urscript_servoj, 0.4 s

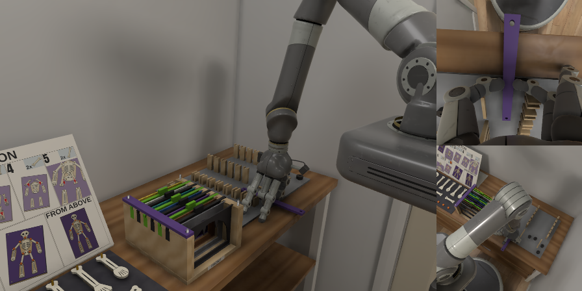R joints 19 53 12 123 -66 12 -51, 458 -47 13, 0 1 -100, -17 98 1, 15, tips 0 -21 157, 30 108 170, 0 17 160, -30 117 163. Torso joints 884. Base. Camera -159 740 559, 70 -62 -35, -65 -76 4
servoj([0.3254, 0.9213, 0.2091, 2.1521, -1.1570, 0.2068, -0.8960])
rq_move(231)
set_thumb([0.000, -0.021, 0.157])
set_index([0.030, 0.108, 0.170])
set_middle([0.000, 0.017, 0.160])
set_ring([-0.030, 0.117, 0.163])
set_torso([0.884])
set_base([0.000, 0.000, 0.0000])

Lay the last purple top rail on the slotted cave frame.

servoj([0.3835, 0.8481, 0.2808, 2.1884, -1.1251, 0.2877, -0.9717])
rq_move(255)
set_thumb([0.000, -0.006, 0.148])
set_index([0.030, 0.107, 0.171])
set_middle([0.000, -0.008, 0.144])
set_ring([-0.030, 0.103, 0.172])
set_base([0.000, 0.000, -0.0002])
